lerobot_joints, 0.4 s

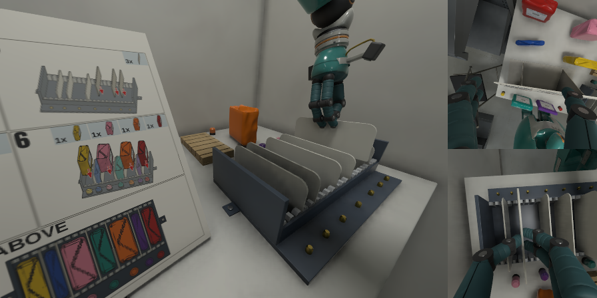R joints 129 24 121 119 59 69 3, 240 -477 121, -25 13 -96, 27 96 6, 0, tips 0 -7 145, 12 6 146, -12 7 146. L joints 121 58 -65 79 -72 113 -36, 507 169 357, 0 0 -100, 0 -100 0, 126, tips 0 75 145, 12 -74 147, -12 -74 147. Torso joints 447. Base. Head -45 24. Camera 170 -65 202, 65 -64 -41, -71 -71 0
{"right_j1.pos": 129.3, "right_j2.pos": 24.3, "right_j3.pos": 121.3, "right_j4.pos": 119.2, "right_j5.pos": 59.3, "right_j6.pos": 68.9, "right_j7.pos": 3.3, "right_grip.pos": 0, "right_thumb_x.pos": 0.0, "right_thumb_y.pos": -7.2, "right_thumb_z.pos": 144.5, "right_index_x.pos": 11.5, "right_index_y.pos": 6.1, "right_index_z.pos": 146.3, "right_middle_x.pos": -11.5, "right_middle_y.pos": 6.7, "right_middle_z.pos": 145.9, "left_j1.pos": 121.0, "left_j2.pos": 57.8, "left_j3.pos": -65.2, "left_j4.pos": 79.1, "left_j5.pos": -72.1, "left_j6.pos": 112.6, "left_j7.pos": -36.1, "left_grip.pos": 100, "left_thumb_x.pos": 0.0, "left_thumb_y.pos": 75.1, "left_thumb_z.pos": 145.4, "left_index_x.pos": 11.5, "left_index_y.pos": -74.1, "left_index_z.pos": 146.5, "left_middle_x.pos": -11.5, "left_middle_y.pos": -74.1, "left_middle_z.pos": 146.5, "t1.pos": 446.9, "forward.pos": 0.0, "left.pos": 0.0, "turn_left.pos": 0.0, "pan.pos": -44.9, "tilt.pos": 24.1}

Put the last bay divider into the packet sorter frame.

{"right_j1.pos": 127.7, "right_j2.pos": 24.6, "right_j3.pos": 123.1, "right_j4.pos": 118.9, "right_j5.pos": 61.5, "right_j6.pos": 67.9, "right_j7.pos": 2.7, "right_grip.pos": 0, "right_thumb_x.pos": 0.0, "right_thumb_y.pos": 19.2, "right_thumb_z.pos": 128.0, "right_index_x.pos": 11.5, "right_index_y.pos": -17.0, "right_index_z.pos": 133.8, "right_middle_x.pos": -11.5, "right_middle_y.pos": -14.5, "right_middle_z.pos": 134.7, "left_j1.pos": 121.0, "left_j2.pos": 57.8, "left_j3.pos": -65.2, "left_j4.pos": 79.1, "left_j5.pos": -72.1, "left_j6.pos": 112.6, "left_j7.pos": -36.0, "left_grip.pos": 100, "left_thumb_x.pos": 0.0, "left_thumb_y.pos": 75.1, "left_thumb_z.pos": 145.4, "left_index_x.pos": 11.5, "left_index_y.pos": -74.1, "left_index_z.pos": 146.5, "left_middle_x.pos": -11.5, "left_middle_y.pos": -74.1, "left_middle_z.pos": 146.5, "t1.pos": 446.8, "forward.pos": -0.2, "left.pos": -0.1, "turn_left.pos": 0.0, "pan.pos": -44.8, "tilt.pos": 24.1}
